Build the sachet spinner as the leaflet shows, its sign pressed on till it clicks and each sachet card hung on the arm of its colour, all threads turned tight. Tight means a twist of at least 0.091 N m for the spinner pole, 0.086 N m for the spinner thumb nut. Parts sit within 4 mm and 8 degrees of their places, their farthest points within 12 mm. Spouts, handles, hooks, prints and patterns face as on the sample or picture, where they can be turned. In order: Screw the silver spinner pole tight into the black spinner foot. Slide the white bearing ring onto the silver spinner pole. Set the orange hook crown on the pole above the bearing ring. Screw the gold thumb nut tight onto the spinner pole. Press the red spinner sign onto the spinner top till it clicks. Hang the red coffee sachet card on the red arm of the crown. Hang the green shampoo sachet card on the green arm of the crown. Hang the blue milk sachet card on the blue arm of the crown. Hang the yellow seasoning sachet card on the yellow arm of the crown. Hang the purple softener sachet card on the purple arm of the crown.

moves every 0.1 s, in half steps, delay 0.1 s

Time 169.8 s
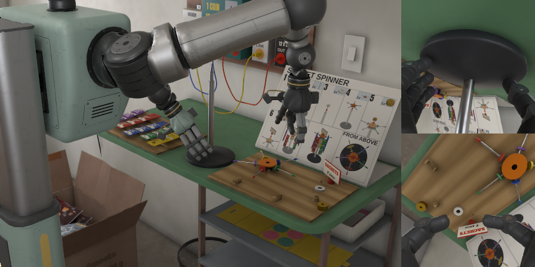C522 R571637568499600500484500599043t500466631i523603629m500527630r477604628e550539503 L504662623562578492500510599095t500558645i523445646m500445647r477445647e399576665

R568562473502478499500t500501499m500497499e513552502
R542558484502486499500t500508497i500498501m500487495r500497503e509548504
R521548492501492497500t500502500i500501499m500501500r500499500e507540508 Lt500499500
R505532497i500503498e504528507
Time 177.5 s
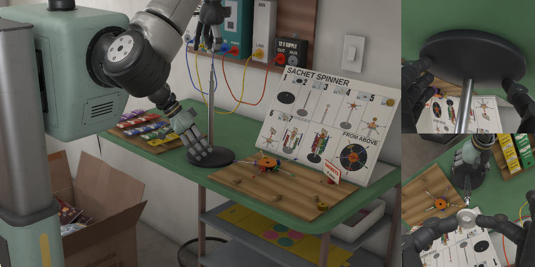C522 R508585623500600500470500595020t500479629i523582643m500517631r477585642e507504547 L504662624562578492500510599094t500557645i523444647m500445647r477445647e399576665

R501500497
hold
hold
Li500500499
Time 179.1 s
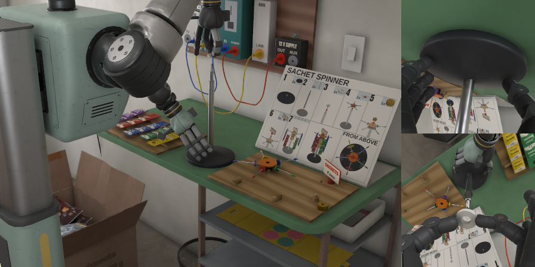C522 R509590623504600494470507595020t500478629i523579644m500516631r477584643e503506552 L504662624562578492500510599095t500557645i523445647m500445647r477445647e399576665

R499542498496500498500
R502538496r500497501
R502532496
R501528497500500500500
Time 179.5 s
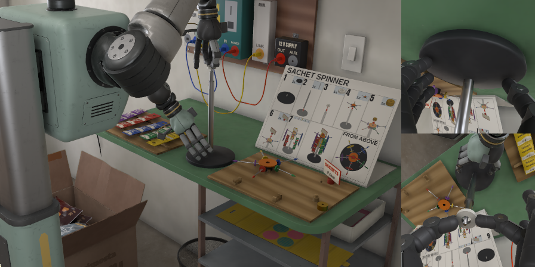C522 R509599623506599491470510595020t500479629i523578645m500516631r477579645e506510555 L504662624562578492500510599095t500557645i523444647m500445647r477445647e399576665

R499526498 Li500500499
R499528498
R499528498
R502522499e501510506
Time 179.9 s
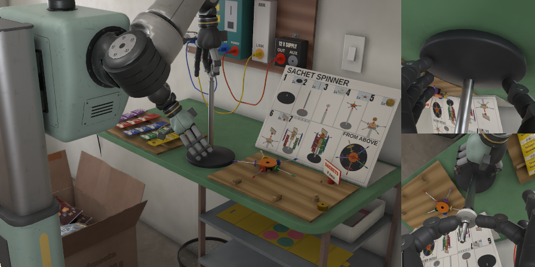C522 R509605623506599491470511595020t500479629i523578645m500516631r477578645e508513556 L504662624562578492500510599095t500557645i523445646m500445647r477445647e399576665

R501514497
hold
hold
hold
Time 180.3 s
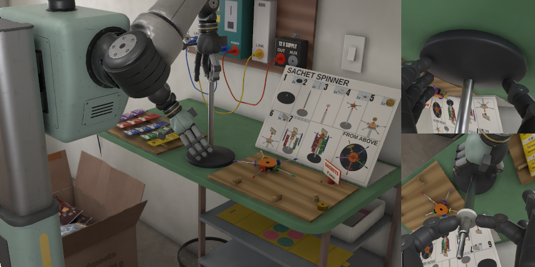C522 R509607623506599491470511595020t500479629i523578645m500516631r477578645e508513556 L504662624562578492500510599095t500557645i523445646m500445647r477445647e399576665

Rt500497501i500502499m500502499
Rt500496501i500494502r500494502
Rt500495501m500504502
Rt500496501m500505502r500494502
Rt500499502i500495502m500505502r500494502
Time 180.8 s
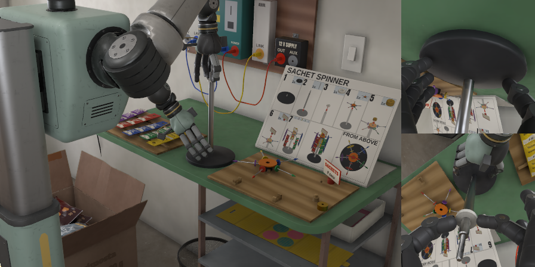C522 R509608623506599491470511595026t500475630i523574647m500519631r477574646e508513556 L504662624562578492500510599095t500557645i523445646m500445647r477445647e399576665

Rt500499503i500495502m500505502r500494502
Rt500499503m500505501r500494502
Rt500498503m500505501r500495501 Li500500501
Rm500505501r500496501
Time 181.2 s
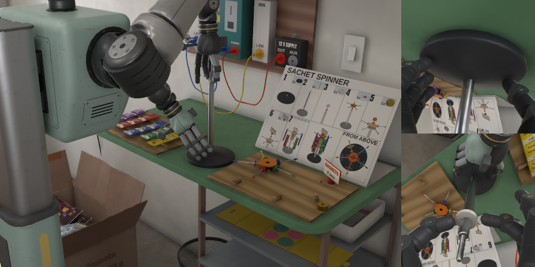C522 R509608623506599491470511595034t500473633i523569649m500525633r477567648e508513556 L504662624562578492500510599095t500557645i523445646m500445647r477445647e399576665

Rt500497503i500499500m500505501r500497501
Rt500499503m500505501r500497501
Rt500500503i500499500m500505501r500498500
Rt500492506i500495500m500516502r500495500
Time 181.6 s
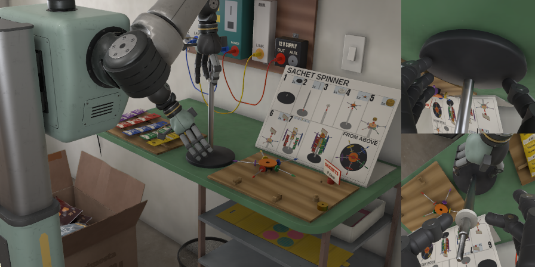C522 R509608623506599491470511595042t500470638i523568649m500531634r477563649e508513556 L504662624562578492500510599095t500557645i523444647m500445647r477445647e399576665

R499490498t500490506i500494501m500516502r500495500
R499478498t500490505i500494500m500515501r500494500
R501458497i500494500m500511501r500494500
R500444493500498500500i500494500m500508502r500494499
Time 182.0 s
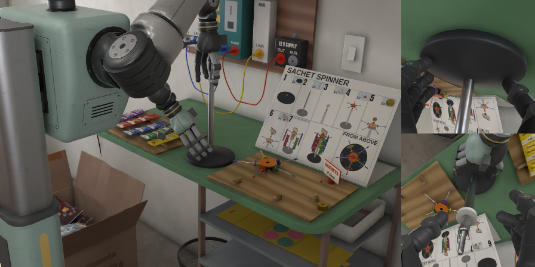C522 R509604623506599491470511595068t500461644i523561649m500547636r477557649e506511555 L504662624562578492500510599095t500557645i523444647m500445647r477445647e399576665

R500442472499488503500i500494500m500506502r500494499 Li500500499
R503454447499474503500i500494500m500506502r500494499
R504498421499456505500i500494499m500506501r500494499e539468430
R505548404500438507500i500494499m500506501r500494499
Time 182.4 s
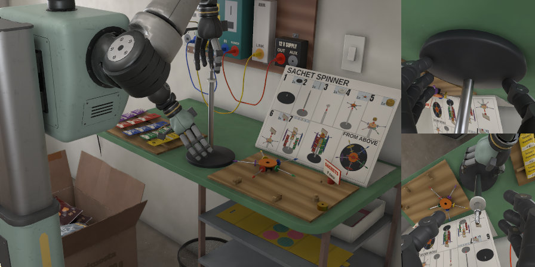C522 R509594615506599492456510589078t500459644i523554649m500556639r477550648e510503544 L504662624562578492500510599095t500557645i523445646m500445647r477445647e399576665

R510574403500428507500i500494499m500506501r500494498 Li500500501
R520586409498426508500i500494499m500506501r500488499
R538586431500428507500i500494499m500506501r500494499
R559588451501434506500i500495499m500506500r500498500e572558468 Lt500500501
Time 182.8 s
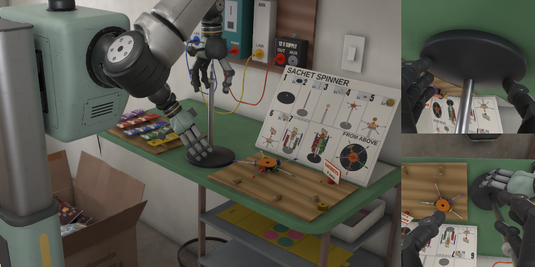C522 R512610595504600495416506554086t500459645i523546648m500563640r477542646e524506530 L504662624562578492500510599095t500558645i523444647m500445647r477445647e399576665

R578580479500450504500i500497499m500506500r500501500e578582481
R593574500502470503500m500506500e566588493
R601568512504486502500m500505500e553586499
R601568516m500505500e545586501
